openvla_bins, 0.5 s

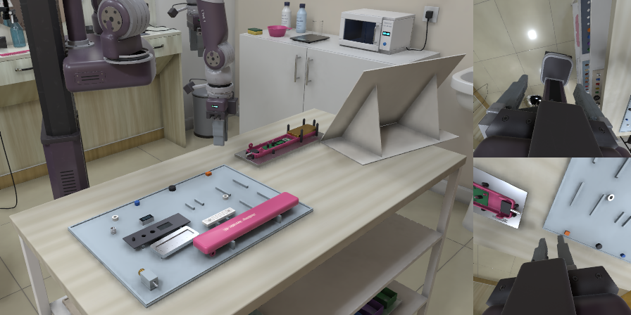R -43 -51 1197, 0 90 44, -22 43 -88, 23. L -135 -377 1560, 0 90 43, 34 41 -85, 94. Base. Camera 572, 0 -90 -43

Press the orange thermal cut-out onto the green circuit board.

116 133 120 128 191 159 62 128 128 128 128 128 128 255 128 128 128
